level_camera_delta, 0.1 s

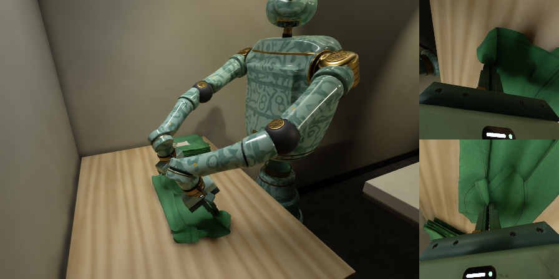R -132 523 793, 20 94 27, -58 34 -74, 4. L 15 523 597, 46 87 19, -79 50 -35, 4. Base. Camera 560, 0 40 92, 100 0 0

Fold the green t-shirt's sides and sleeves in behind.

R500500500500500500502 L499500500500502500496 B500500500
